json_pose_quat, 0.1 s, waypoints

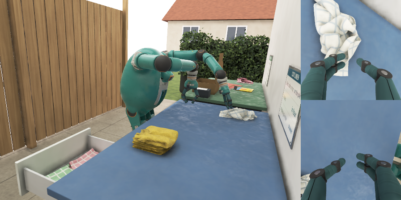R 385 -164 936, 0 0 -100, -100 -2 0, 26, tips 0 -22 146, 12 21 147, -12 21 146. L 638 -9 899, 41 -19 -89, 24 -92 30, 27, tips 0 22 146, 12 -21 146, -12 -21 146. Base. Camera 695 -1500 1290, -40 88 -26, 91 42 4
{"right": {"position": [0.385, -0.164, 0.936], "rotation": [0.000, -0.715, 0.699, -0.002], "gripper": 0.026, "thumb": [0.000, -0.022, 0.146], "index": [0.012, 0.021, 0.147], "middle": [-0.012, 0.021, 0.146]}, "left": {"position": [0.638, -0.009, 0.899], "rotation": [0.128, 0.962, 0.149, 0.191], "gripper": 0.027, "thumb": [0.000, 0.022, 0.146], "index": [0.012, -0.021, 0.146], "middle": [-0.012, -0.021, 0.146]}, "base": [0.000, 0.000, 0.000]}

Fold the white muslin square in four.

{"right": {"position": [0.385, -0.164, 0.935], "rotation": [0.004, -0.714, 0.700, -0.006], "index": [0.012, 0.022, 0.147], "middle": [-0.012, 0.021, 0.147]}, "left": {"position": [0.643, -0.019, 0.888], "rotation": [0.009, 0.961, 0.158, 0.226], "gripper": 0.028, "thumb": [0.000, 0.023, 0.145], "index": [0.012, -0.021, 0.147], "middle": [-0.012, -0.022, 0.146]}, "base": [0.000, 0.001, 0.000]}
